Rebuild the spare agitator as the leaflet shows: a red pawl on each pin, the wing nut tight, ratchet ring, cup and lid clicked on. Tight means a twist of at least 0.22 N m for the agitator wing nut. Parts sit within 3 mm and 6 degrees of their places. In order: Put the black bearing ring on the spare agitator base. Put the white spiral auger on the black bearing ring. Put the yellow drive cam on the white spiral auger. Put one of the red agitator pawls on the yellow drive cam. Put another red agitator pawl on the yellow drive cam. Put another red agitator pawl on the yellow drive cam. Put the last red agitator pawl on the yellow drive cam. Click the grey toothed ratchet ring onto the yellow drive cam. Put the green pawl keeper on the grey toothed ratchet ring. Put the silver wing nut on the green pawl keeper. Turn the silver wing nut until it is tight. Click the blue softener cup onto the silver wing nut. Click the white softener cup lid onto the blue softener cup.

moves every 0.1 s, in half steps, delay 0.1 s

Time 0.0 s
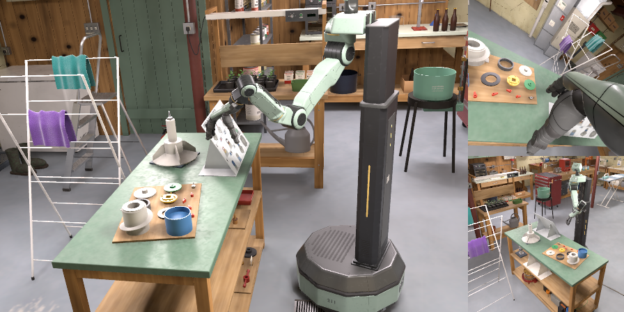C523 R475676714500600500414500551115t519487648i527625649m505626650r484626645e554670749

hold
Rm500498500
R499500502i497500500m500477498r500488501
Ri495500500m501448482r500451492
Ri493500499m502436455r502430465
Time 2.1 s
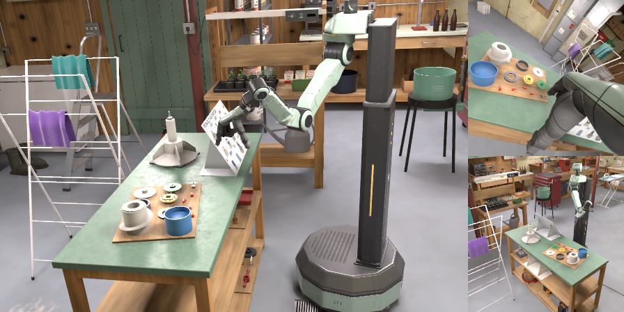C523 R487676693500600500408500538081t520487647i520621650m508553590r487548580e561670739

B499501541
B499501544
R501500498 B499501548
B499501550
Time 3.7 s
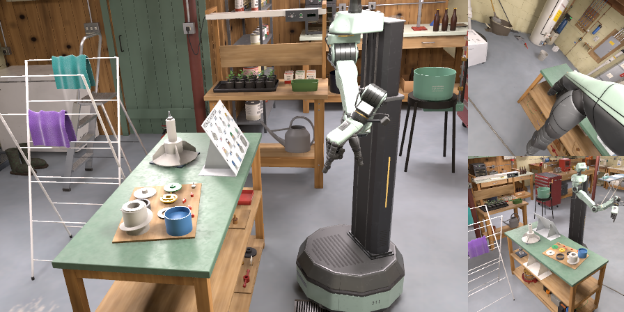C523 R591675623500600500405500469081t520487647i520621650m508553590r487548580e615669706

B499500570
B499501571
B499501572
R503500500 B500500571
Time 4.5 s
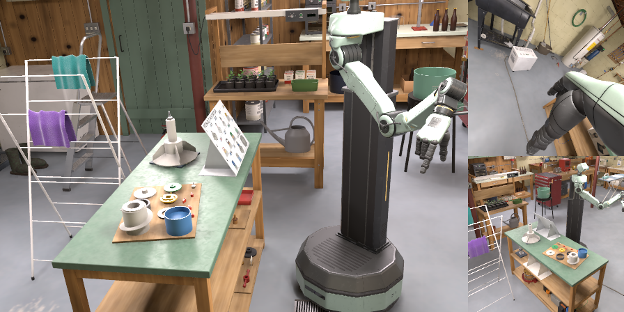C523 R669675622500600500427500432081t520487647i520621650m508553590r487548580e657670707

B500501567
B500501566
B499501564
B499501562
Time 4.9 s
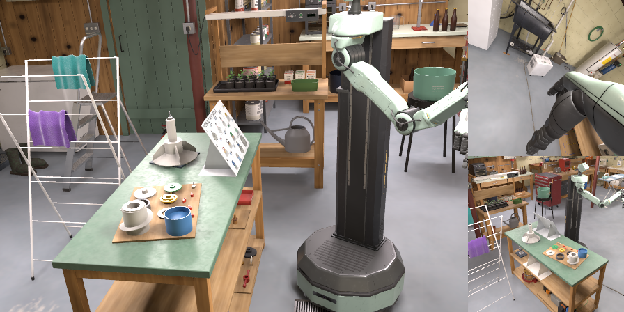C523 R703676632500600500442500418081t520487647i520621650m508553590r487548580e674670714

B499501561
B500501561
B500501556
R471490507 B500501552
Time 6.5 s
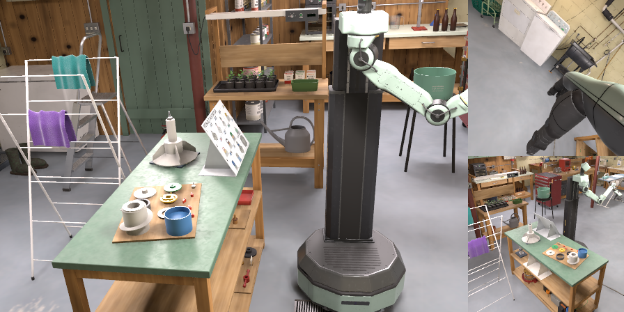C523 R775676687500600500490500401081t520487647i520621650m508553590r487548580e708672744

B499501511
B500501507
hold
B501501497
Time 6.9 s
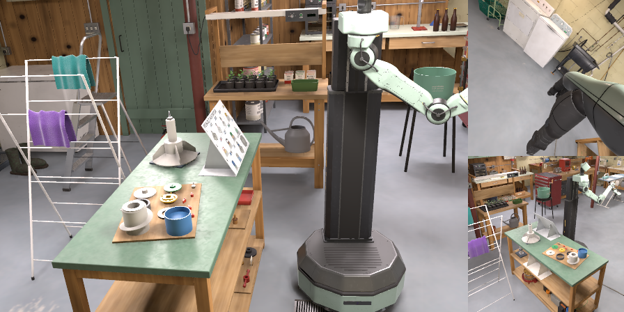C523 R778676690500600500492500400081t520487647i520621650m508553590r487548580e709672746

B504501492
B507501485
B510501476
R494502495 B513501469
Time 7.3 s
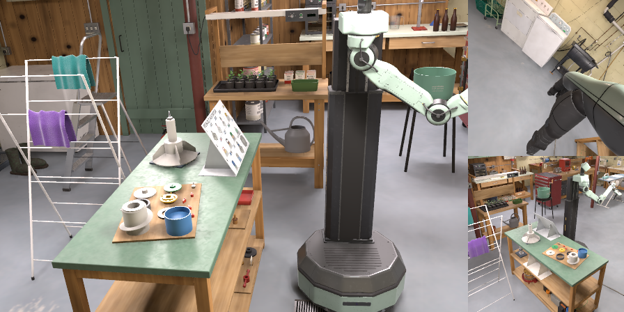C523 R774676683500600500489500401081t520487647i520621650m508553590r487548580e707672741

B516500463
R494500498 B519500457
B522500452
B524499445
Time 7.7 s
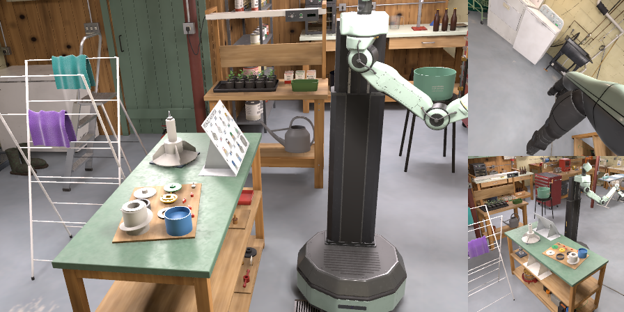C523 R760676662500600500479500402081t520487647i520621650m508553590r487548580e700672726

R495500496 B526499438
B528499434
B530498430
B532498426
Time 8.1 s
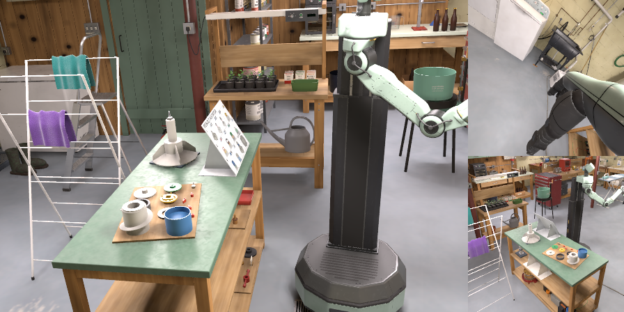C523 R734676630500600500463500407081t520487647i520621650m508553590r487548580e686672703

B533497426
B534497424
R494500501 B535497424
B536496424
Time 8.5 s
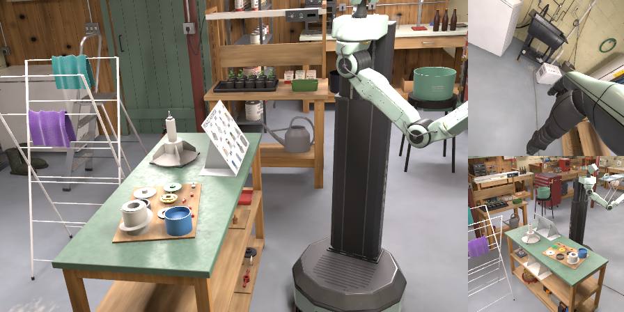C523 R696676598500600500445500417081t520487647i520621650m508553590r487548580e663672680

B536496423
B536496426
B535496429
B534496431
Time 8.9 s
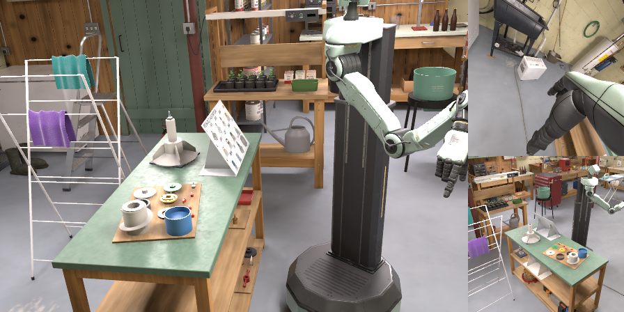C523 R647676574500600501428500431081t520487647i520621650m508553590r487548580e634672661

B534496434
B533496438
B531497443
B529497447
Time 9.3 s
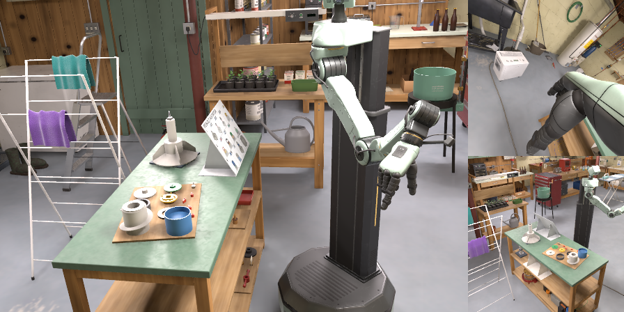C523 R599675562500600500415500447081t520487647i520621650m508553590r487548580e605671649

R512504495 B527497449
B525497454
B522498460
B520498464
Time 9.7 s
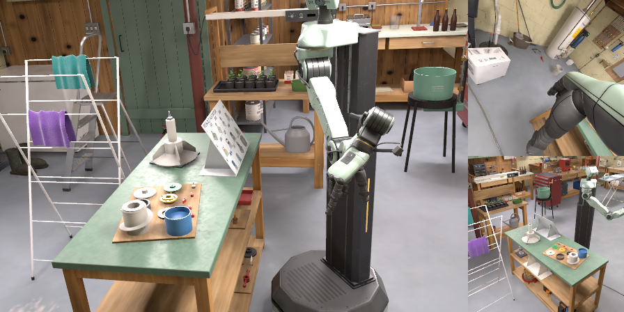C523 R564677557500600501408500460081t520487647i520621650m508553590r487548580e582670643

B517498467
B515498472
R504498501 B512498477
B509498483
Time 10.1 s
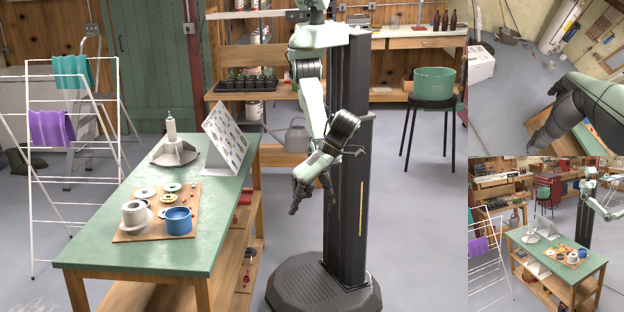C523 R541675559500600500405500468081t520487647i520621650m508553590r487548580e567670642

R504500498 B505498489
B502498494
hold
R503500500
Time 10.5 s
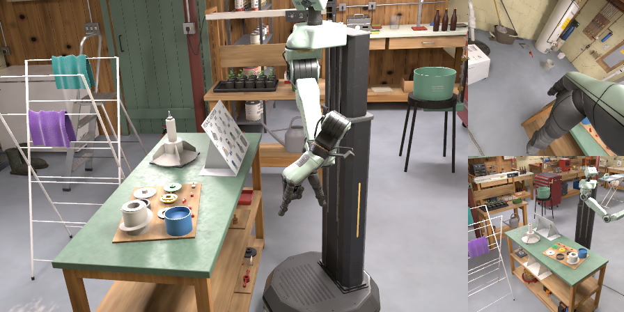C523 R537675560500600500405500470081t520487647i520621650m508553590r487548580e564670641

hold
hold
hold
hold
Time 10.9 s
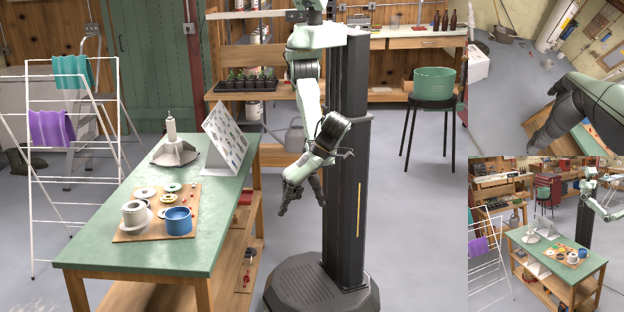C523 R537676559500600500405500470081t520487647i520621650m508553590r487548580e564670642

hold
hold
R479504503497506500500t500502501i500498500 B500500500
R454510511494512501500t500506501i500495500
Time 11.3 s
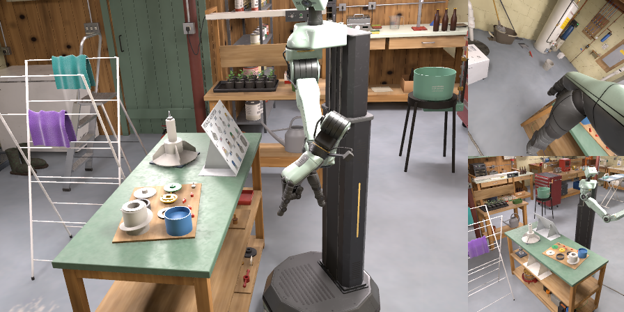C523 R535676559500600499404500472080t520487648i520619650m508553590r487548580e563670642

R429516519494520501500t500509501i500493500
R410520527492526501500t500511501i500495499
R394524534489532501500t500509500
R387526542489534504500t500506499i500495499
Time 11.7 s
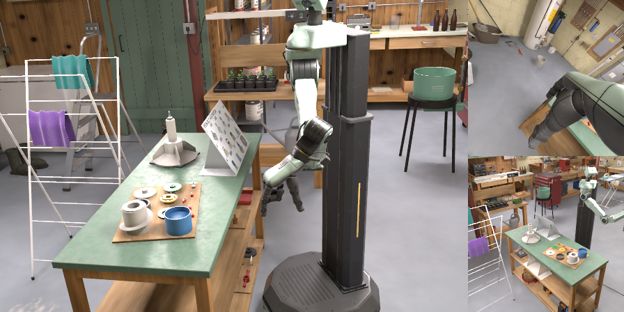C523 R516681565499600493400498491062t520500650i520610651m508553590r487548580e555675646

R386524546488534505500t500505498i500493499
R389524553488534505500t500507500i500497500
R390524557488534505500t500505500i500497500
R395524561488534505500t500505500
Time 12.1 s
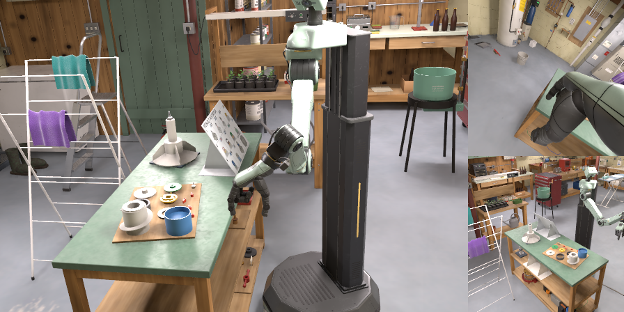C523 R491686576493599485402495517053t520507649i520605650m508553590r487548580e544681652

R398524566488534505500t500508500i500490500m500500499r500500499
R400522570489534507500t499500500i499500500m500500499
R403522576489534507500t500504500i500497500
R407520581488534508500t500498500i500504500m500500501
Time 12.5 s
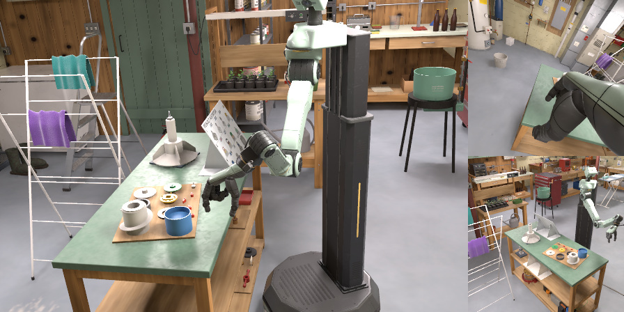C523 R469691592484596478410495542047t519511649i520600650m508553589r487548579e535686661

R411520585490534510500m500500501r500500501
R416520589491534508500
R419520591491534508500
R424518595490534510500
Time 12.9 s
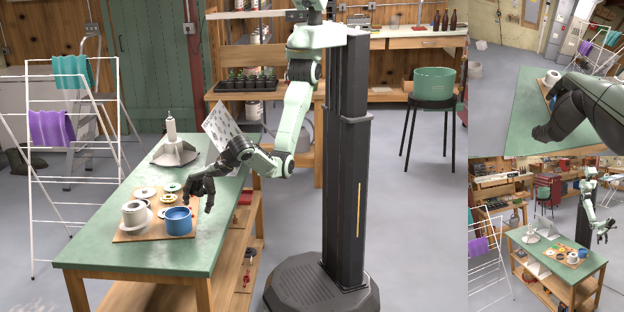C523 R449695611473593476424494565048t520510649i520602650m508553590r487548580e529691670

R428516599488534511500
R433518603490532510500
R439516605491532511500
R443516606491534511500
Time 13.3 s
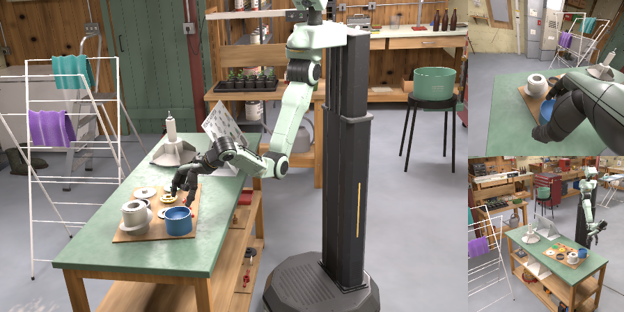C523 R434699634460589477443496582048t520510649i520602650m508553590r487548580e525696681

R451514603491532511500
R459512596494528511500
R469512588495526509500
R474510582495524509500
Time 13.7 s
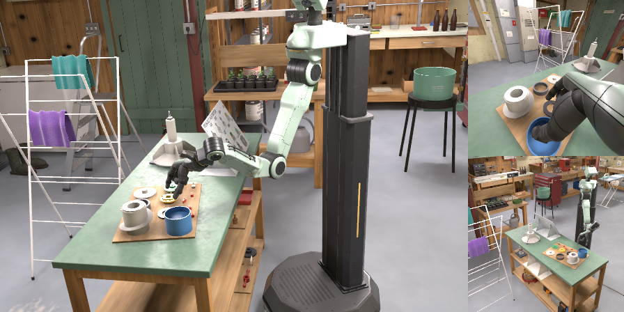C523 R424701656449584481462498593048t520510649i520602650m508553590r487548580e523699690

R480508572495520509500
R483506561496516507500
R486506551498514506500
R491504542498512506500
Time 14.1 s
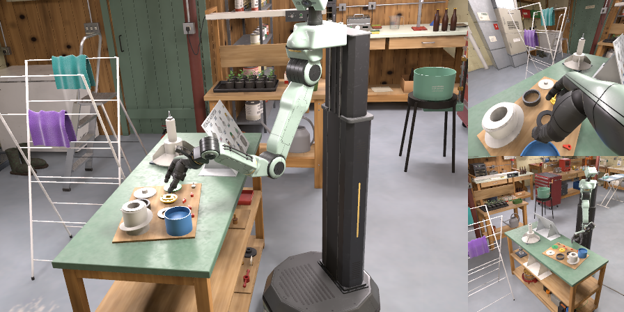C523 R420703670442580485474499597048t520510649i520602650m508553590r487548580e524702696

R494502532499510504500
R495502522499508502500
R497502510
hold
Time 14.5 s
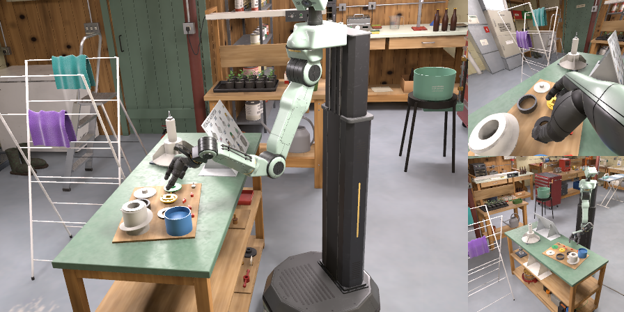C523 R419703675440579487480500598048t520510649i520602650m508553590r487548580e524702697

hold
hold
R495518506
R488538511502500501500
R484554516502502501500
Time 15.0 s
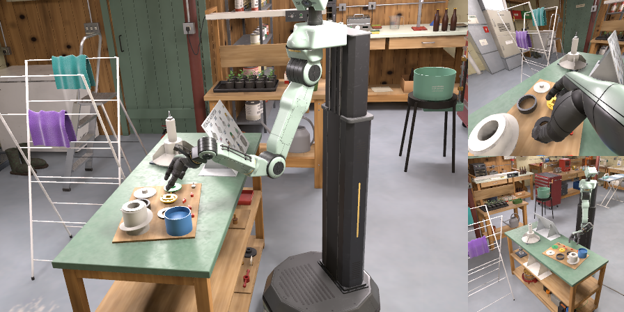C523 R418706676440579488480500598048t520510649i520602650m508553590r487548580e524703699

R486562517
R490562512
R494556508
R498548506500502500500
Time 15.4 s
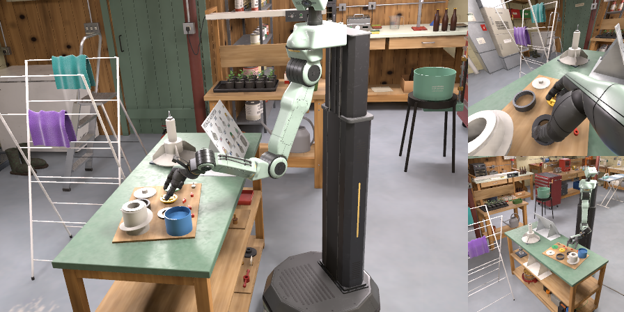C523 R415719679440579489481499598048t520510649i520602650m508553590r487548580e527705702

R500540503
R502530501
R500520500
R500510500
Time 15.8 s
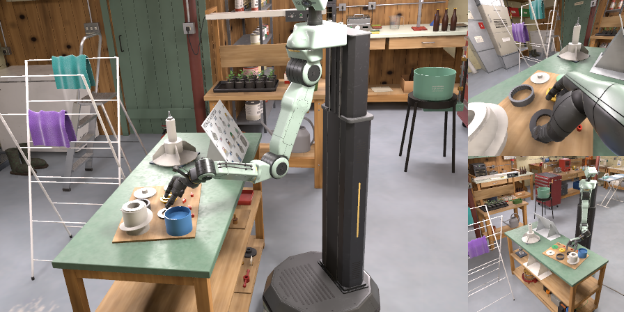C523 R415728680439579489482499598048t520510649i520602650m508553590r487548580e528706703

hold
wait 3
R500502500
R502506501
R500510503497498500500
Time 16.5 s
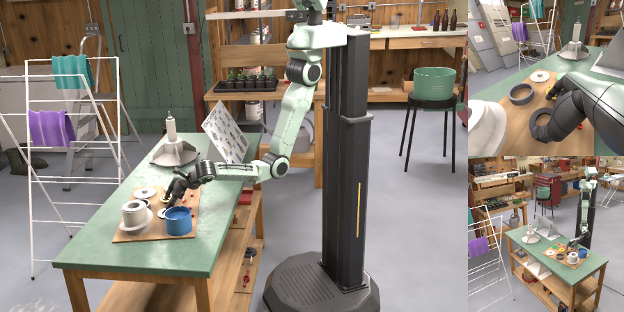C523 R415729680440579489482499598048t520510649i520602650m508553590r487548580e528706703

R499510502
R500510500
R500512500
R500512500
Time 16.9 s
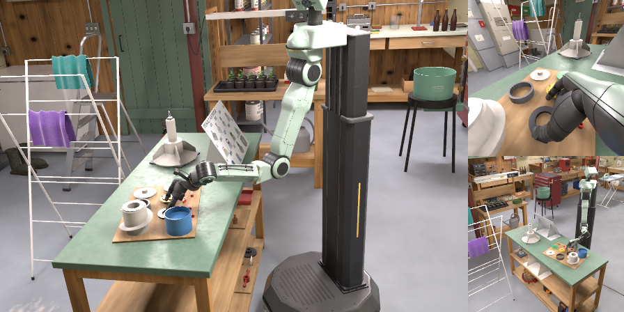C523 R415731680440579488481501598048t520510649i520602650m508553590r487548580e529706704

R502512501
R502512501
R500510500
R500510500
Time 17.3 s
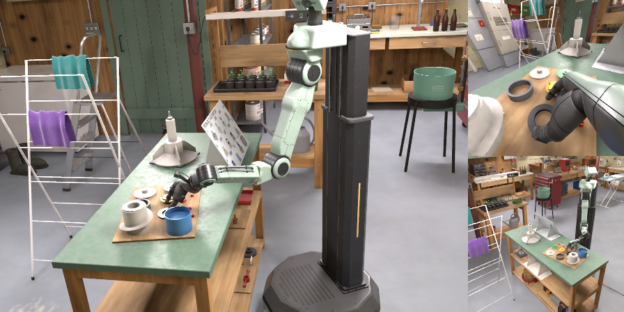C523 R415734680439579488481501598048t520510649i520602650m508553590r487548580e530707704

R500512500
R500512500
R500510500
R500510500
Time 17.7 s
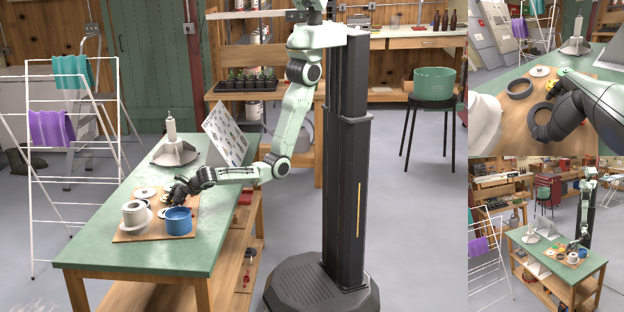C523 R415736680439579488481501598048t520510649i520602650m508553590r487548580e530707704

R500512500
R500512500
R500510500
R500510500
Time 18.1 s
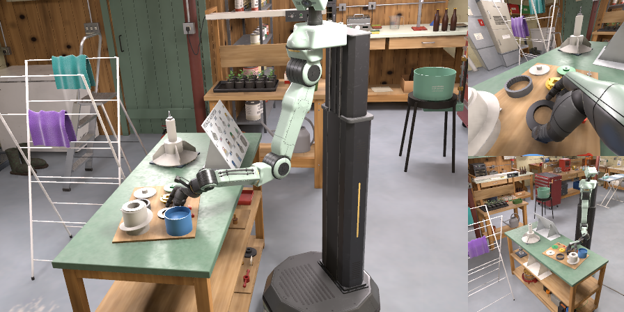C523 R415738680439579488481500598049t520510649i520602650m508553590r487548580e530707704

R500514500t499500500
R500500500i499500500
hold
Rt498501500
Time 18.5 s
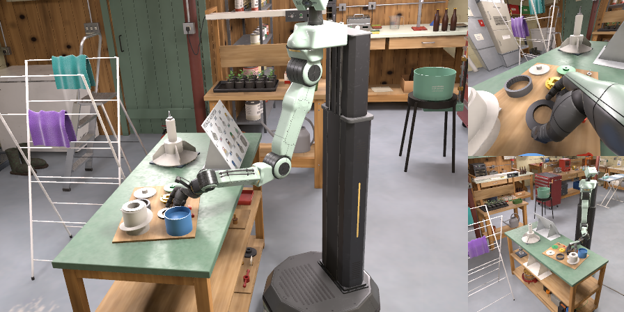C523 R415738680439579488481500598049t520510649i520603650m508553590r487548580e530707704

Ri499499500
hold
Ri500499499
Rt499503500
R501506498t499506500i500495500
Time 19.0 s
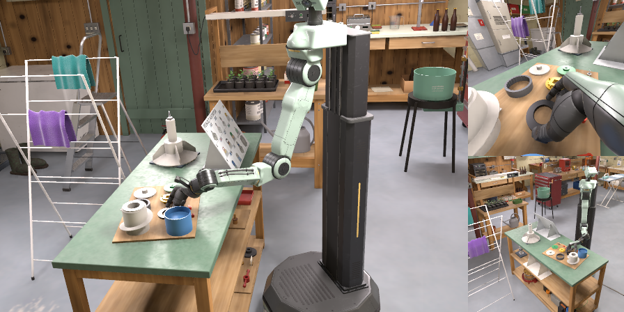C523 R415738680439579488481501598049t520510649i519603649m508553590r487548580e530707704

Rt500509500i500492501
R500506500t499512500i500488501
Rt499512500i500488500
R500508500t499499500i500489500
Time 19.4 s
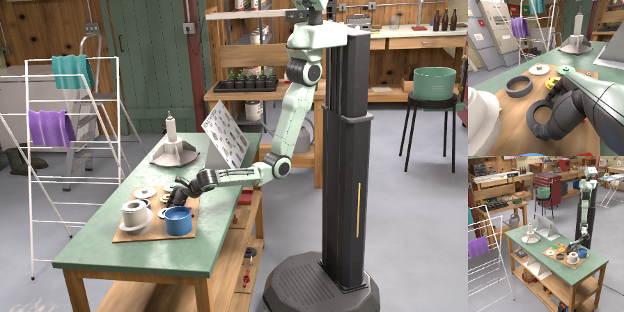C523 R415738680439578488481500598040t520515649i520597650m508553590r487548580e530707704

Rt499505499i500497499m500500499r500500499
Rt500513498i501489498m500500496r500500497
Rt501523497i502481497r500500496
Rt501525496i502478497m500500496r500500496
Rm500500496r500500496
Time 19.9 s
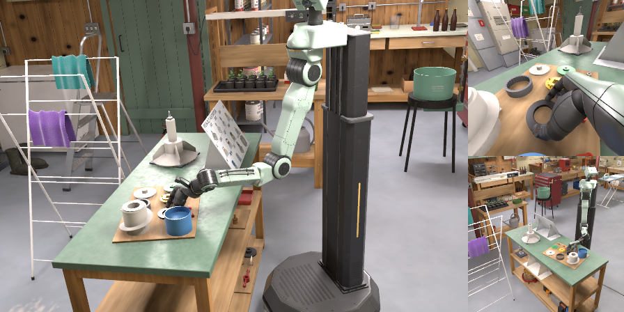C523 R415738680439578488481500598041t521515649i520597650m508553586r487548577e530707704

Rm500500496r500500497
Rm500500496r500500497
Rm500500496r500501497
R499500502e500492500
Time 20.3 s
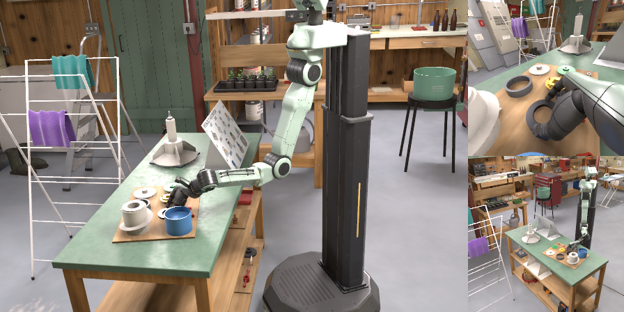C523 R415738680439578488481500598041t521515649i521597650m508553581r487548573e530707704

R499486502m500500497r500501497e500478500
R500470500m500501497r500501497e498466499
R501456498e498460499
R500448500e498458499
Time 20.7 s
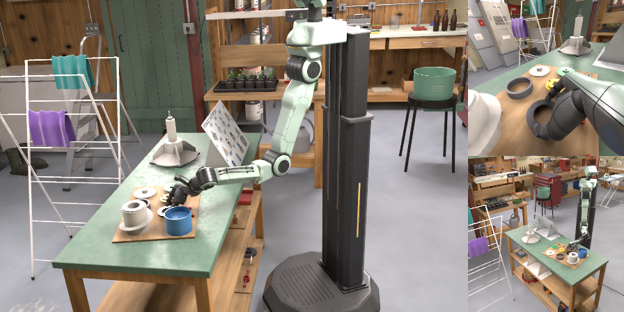C523 R415734680440579488481500598041t520516649i520598650m508553577r487550569e530700704

R500448500m500500499r499502499e498458499
R500456500e498458499
R500460500e500458500
R500456500e498458499
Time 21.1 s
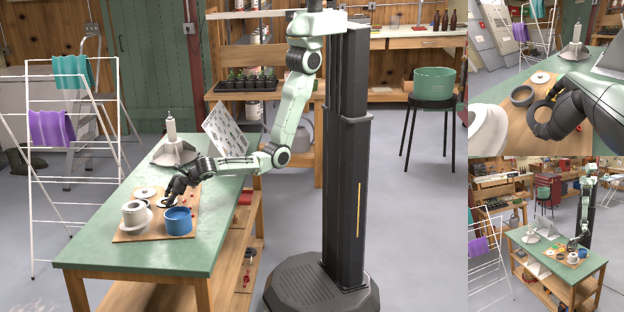C523 R415723680440579488481501598041t520516649i520598650m508554576r486552568e530691704

R500460500e500460500
R500460500e500460500
R500460500e500460500
R500460500e500460500
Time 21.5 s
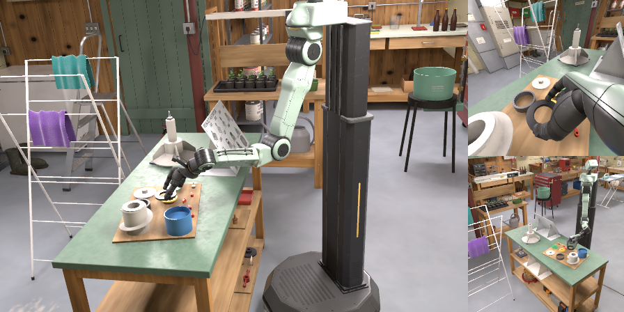C523 R415714680439579488481501598041t520516649i520598650m508554576r486552568e530682704

R500462500e500460500
R500462500e500460500
R500460500e500460500
R500460500e500460500
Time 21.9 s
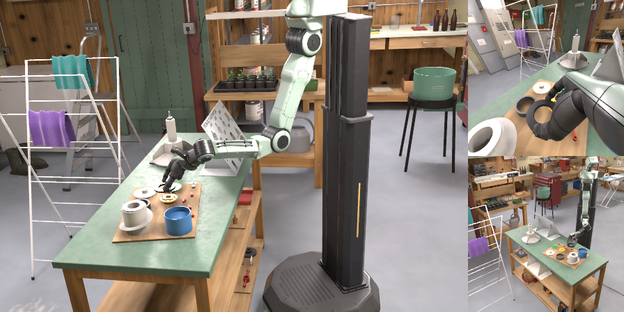C523 R415705680440579488481501598041t520516649i520598650m508554576r486552568e530673704

R500462500e500460500
R500470500e500460500
R500482500e500472500
hold
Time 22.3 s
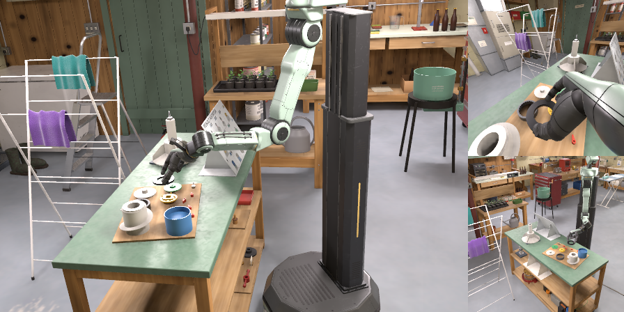C523 R415698680439579488481501598041t520516649i520598650m508554576r486552568e530665704

R502500501
hold
hold
R493496512500504500500
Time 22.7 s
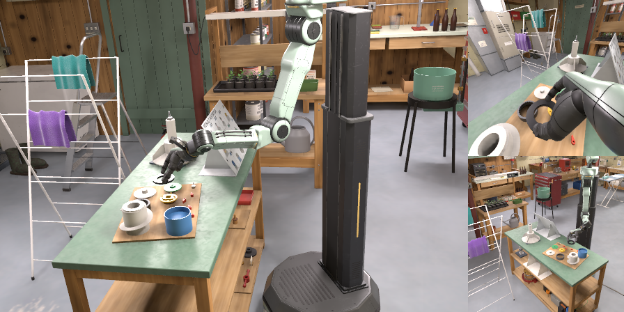C523 R415698680440579488481501598041t520516649i520598650m508554576r486552568e530665705

R483490527500506500500
R470486548500508500500
R461482566500512500500
R455476585500516500500
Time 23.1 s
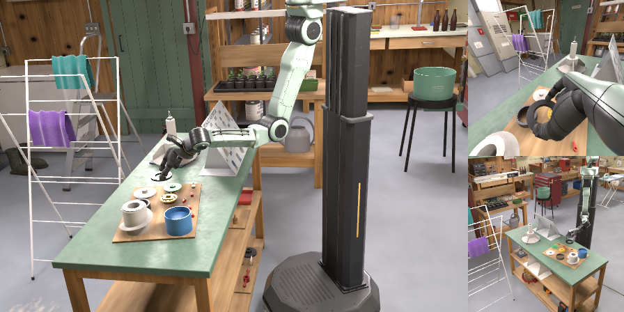C523 R410696688439579491486501599041t520516649i520598650m508554576r486552568e526664706

R452470598500518500500
R455470605500518500500
R459470606500518500500
R466470610502518501500
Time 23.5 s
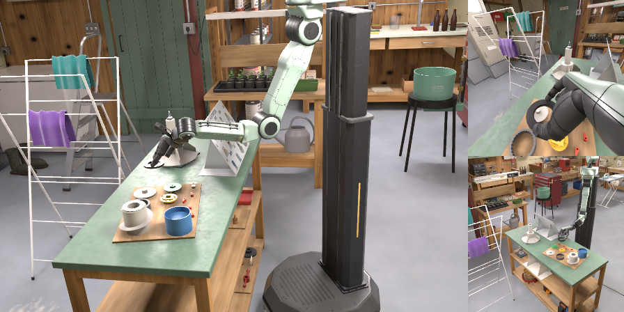C523 R400690710439579499499501600041t520516649i520598650m508554576r486552568e518661710

R471468611502520501500
R475470612501520498500
R478470611500518500500
R482470612502516501500
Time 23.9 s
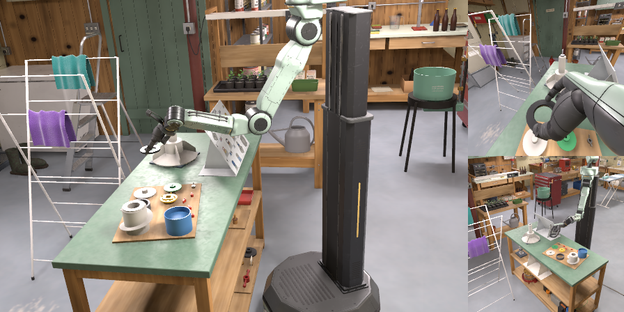C523 R394683735439579507513501599041t520516649i520598650m508554576r486552568e510658717

R488468615502518501500
R494468614502518501500
R497468614502516501500
R502470616501516498500
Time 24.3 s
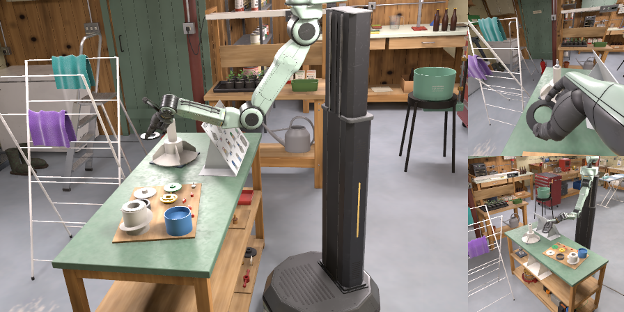C523 R392677761440579515526501597041t520516649i520598650m508554576r486552568e504655726

R507468614501518498500
R512468614502518501500
R516470612502516501500
R522470612500516500500
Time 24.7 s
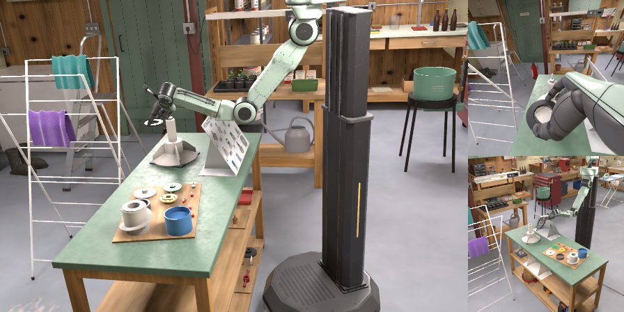C523 R394670787443579523538501593041t520516649i520598650m508554576r486552568e500651735

R524468608500516500500
R526472600503516500500
R527476593503514500500
R526488581502512501500
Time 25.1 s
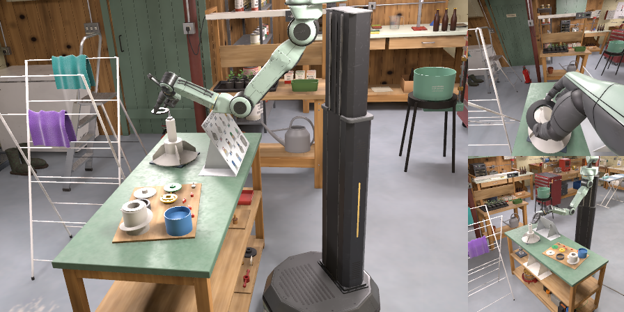C523 R399664811446579529548500588041t520516649i520598650m508554576r486552568e498647745

R525504570500510500500
R519524552501508498500
R512538536503506500500
R507544516
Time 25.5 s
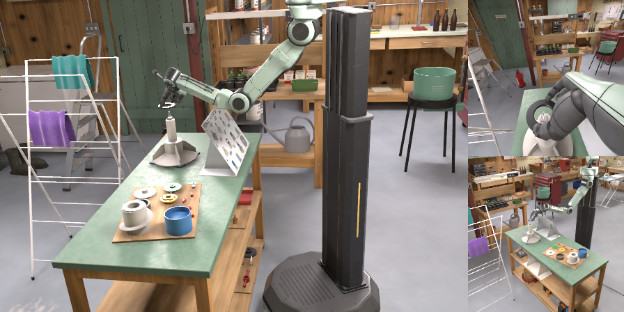C523 R404666825448579533554500584041t520516649i520598650m508554576r486552568e499647750

R506540505
R503532500
R503522500
R501510498
